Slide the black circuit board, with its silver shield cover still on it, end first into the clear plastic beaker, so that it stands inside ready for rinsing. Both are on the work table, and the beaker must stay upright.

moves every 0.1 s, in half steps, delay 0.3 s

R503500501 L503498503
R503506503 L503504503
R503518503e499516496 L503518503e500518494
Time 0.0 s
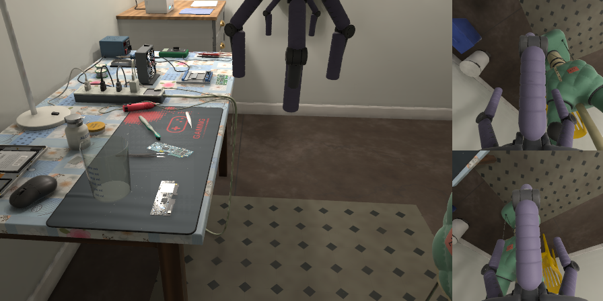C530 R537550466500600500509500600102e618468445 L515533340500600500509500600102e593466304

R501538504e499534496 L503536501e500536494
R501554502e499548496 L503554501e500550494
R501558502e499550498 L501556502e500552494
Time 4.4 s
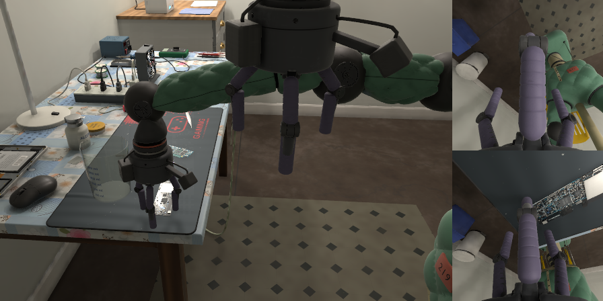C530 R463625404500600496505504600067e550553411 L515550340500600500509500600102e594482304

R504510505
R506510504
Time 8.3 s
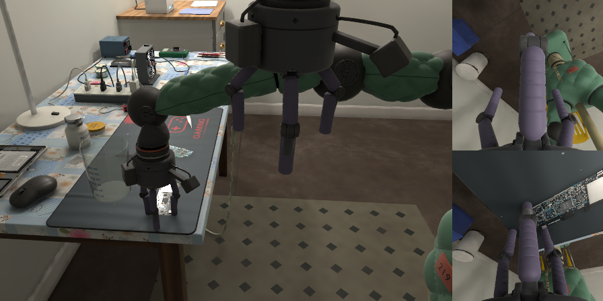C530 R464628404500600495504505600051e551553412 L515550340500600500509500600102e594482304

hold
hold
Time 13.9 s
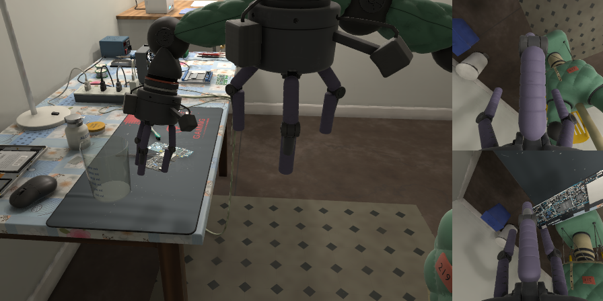C530 R460591406475591468523538590051e562523426 L515550340500600500509500600102e594482304

R426416555456534531500
R423428556454536532500
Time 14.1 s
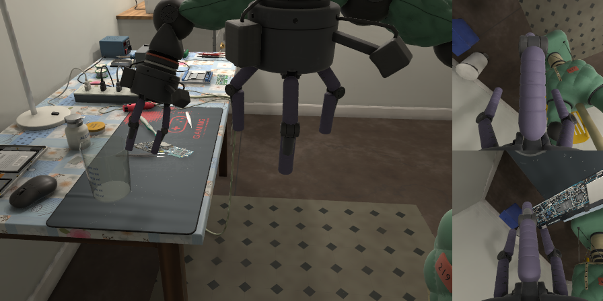C530 R455582408464585460528550582051e564522430 L515550340500600500509500600102e594482304

R423440556452536532500
R426450553453538534500
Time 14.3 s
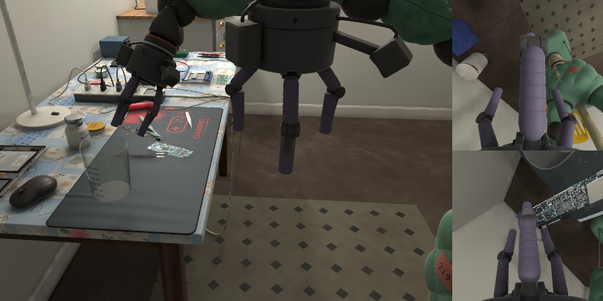C530 R449573412453575454531563571051e564523433 L515550340500600500509500600102e594482304

R431462551453538534500
R442472545453538534500
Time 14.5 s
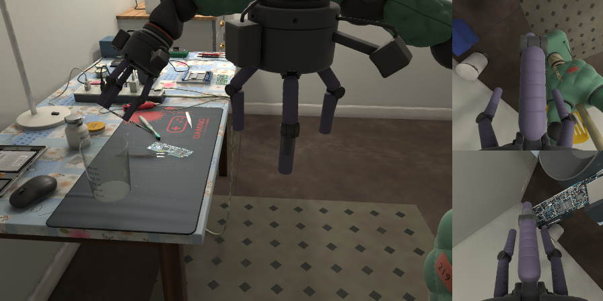C530 R442567417442564450532575558051e564526435 L515550340500600500509500600102e594482304

R457482535456536531500
R473490525463532526500
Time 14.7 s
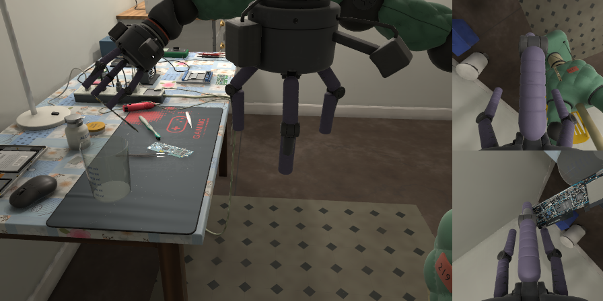C530 R435563421431550449530585543051e563528437 L515550340500600500509500600102e594482304

R487494516473524519500
R495498508481516513500
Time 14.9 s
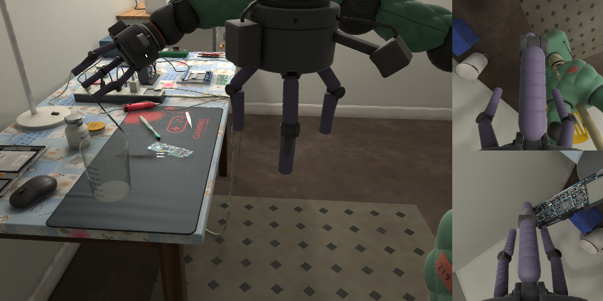C530 R430560425421536451525593528051e564530439 L515550340500600500509500600102e594482304

R499500504
hold
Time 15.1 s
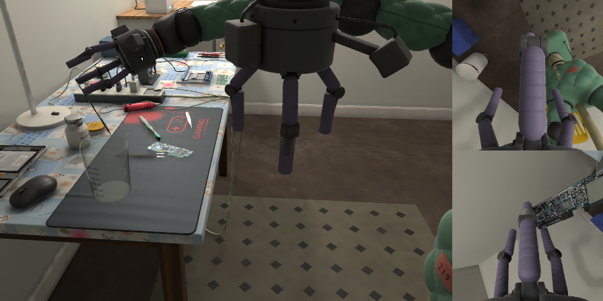C530 R427559427414524455520597515051e565530439 L515550340500600500509500600102e594482304

hold
hold
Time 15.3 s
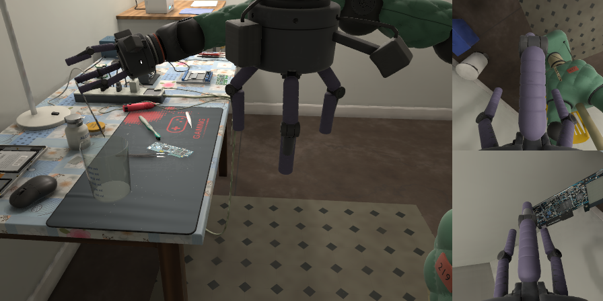C530 R427559428411519458517598509051e565530439 L515550340500600500509500600102e594482304

hold
hold
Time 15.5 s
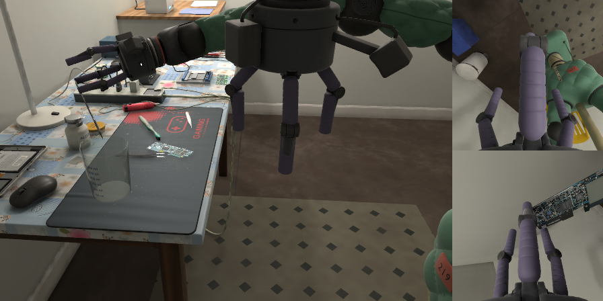C530 R427559428411518458516598508051e565530439 L515550340500600500509500600102e594482304

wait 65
R501510502
R501524502499500498500
R501552502499500496500
R501572502
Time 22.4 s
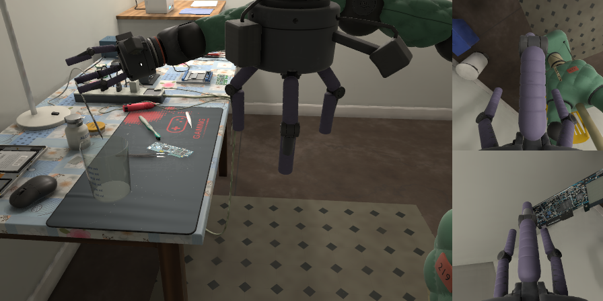C530 R427559428411518458516598508051e565530439 L515550340500600500509500600102e594482304

R501592502
R501598502
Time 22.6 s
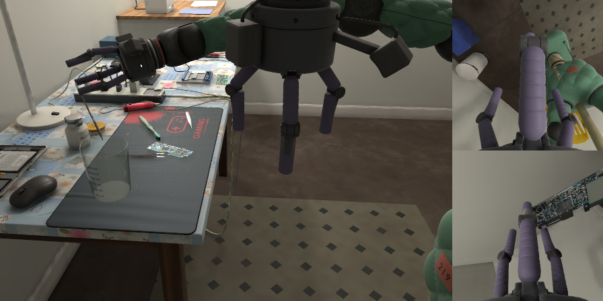C530 R427562427411519458517598508051e565532439 L515550340500600500509500600102e594482304

R503596503
R503592501
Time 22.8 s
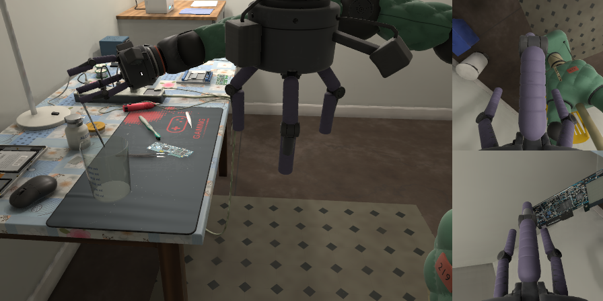C530 R427569427411520458518598508051e564536439 L515550340500600500509500600102e594482304

R503578503
R503566501
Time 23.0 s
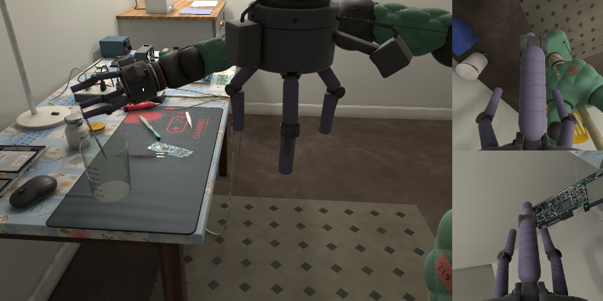C530 R426577428411520458518598508051e563541439 L515550340500600500509500600102e594482304

R503544503
R503528501
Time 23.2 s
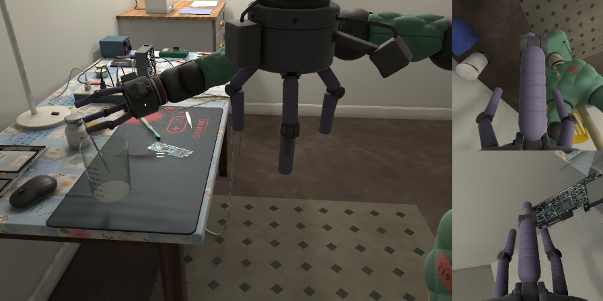C530 R427585427411520458518598508051e562546439 L515550340500600500509500600102e594482304

R501514502
hold
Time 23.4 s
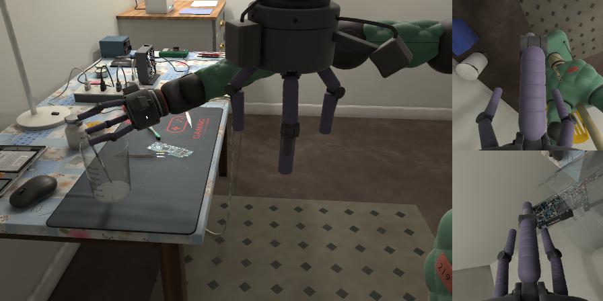C530 R427591428411520458518598508051e561549439 L515550340500600500509500600102e594482304

R503500501
hold
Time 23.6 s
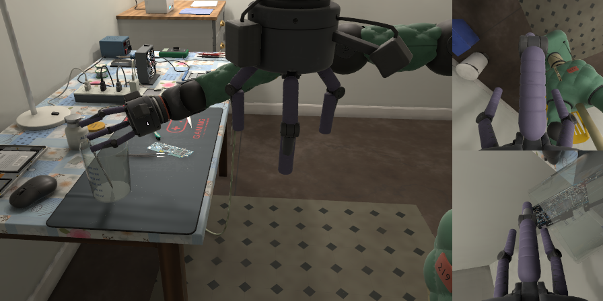C530 R427593428411520458518598508051e561550439 L515550340500600500509500600102e594482304

hold
hold
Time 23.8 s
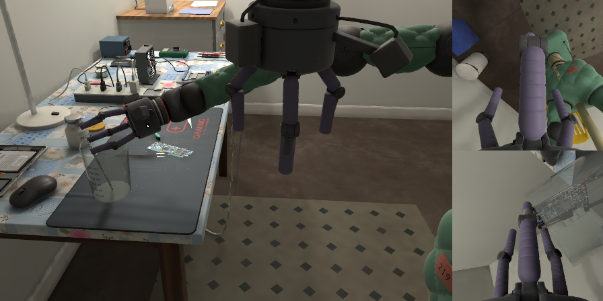C530 R426594428411520458518598508051e561550439 L515550340500600500509500600102e594482304

hold
R501498502
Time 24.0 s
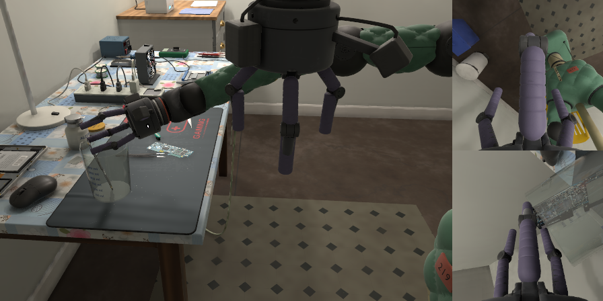C530 R427594428411520458518598508051e561550439 L515550340500600500509500600102e594482304

hold
hold
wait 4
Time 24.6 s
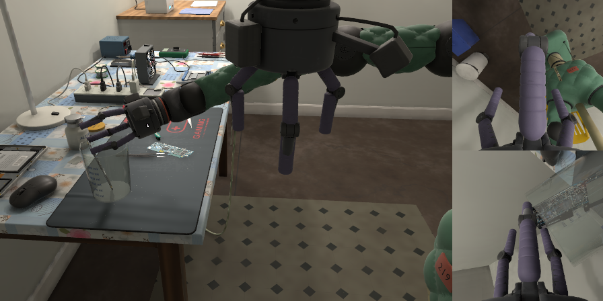C530 R426594428411520458518598508051e561550439 L515550340500600500509500600102e594482304

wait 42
R501502502
R501506502
R503510501
R503510501
R503510501
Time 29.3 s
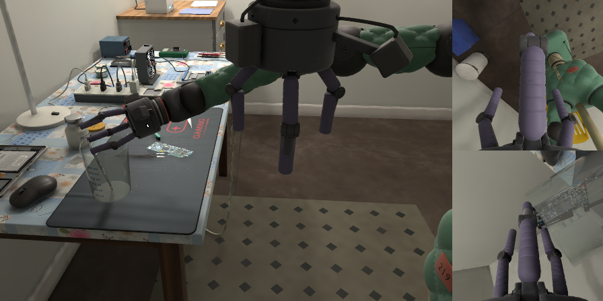C530 R426594428411520458518598508051e561551439 L515550340500600500509500600102e594482304

R503512501
R503498501
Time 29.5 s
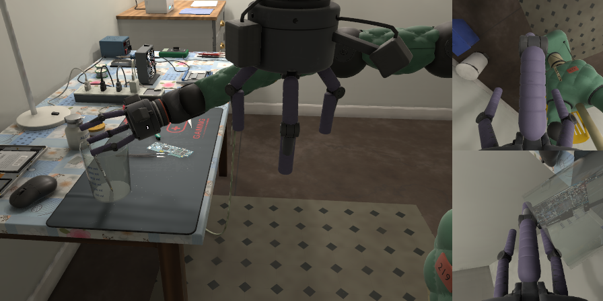C530 R426595428411519458518598508051e561551439 L515550340500600500509500600102e594482304

hold
hold
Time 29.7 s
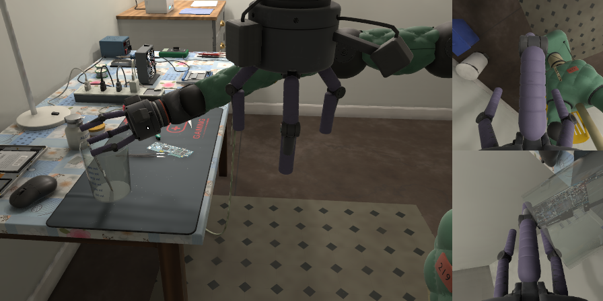C530 R426595428411519458517598508051e560552439 L515549340500600500509500600102e594482304

hold
hold
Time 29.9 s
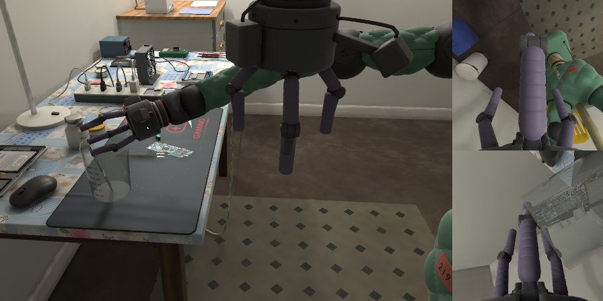C530 R426595428411519458518598508051e560551439 L515550340500600500509500600102e594482304

hold
hold
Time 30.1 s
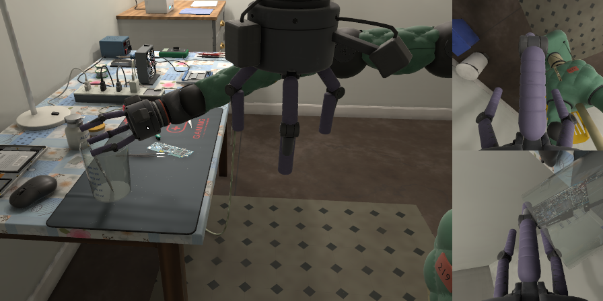C530 R426595427411520458518598508051e561551439 L515550340500600500509500600102e594482304

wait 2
R501498502500500500510
R501498502500500500507
hold
R503498501
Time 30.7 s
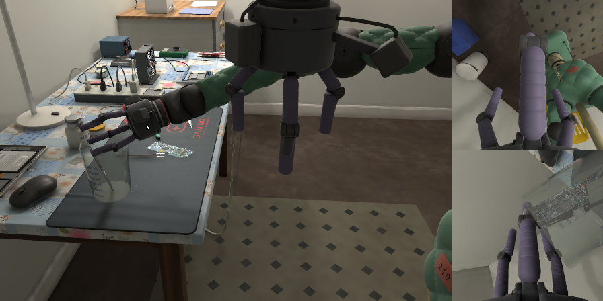C530 R426595428411520458518598508051e561551439 L515550340500600500509500600102e594482304

hold
hold
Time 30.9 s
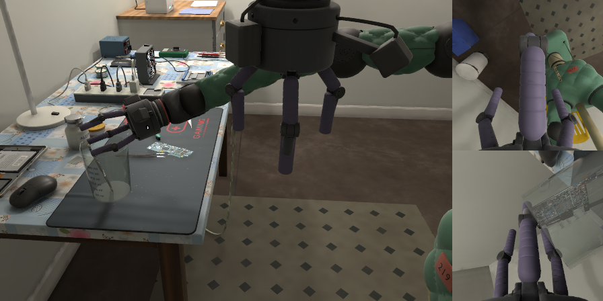C530 R426595428411520458518598508061e560551439 L515550340500600500509500600102e594482304

R503496501
R505486502
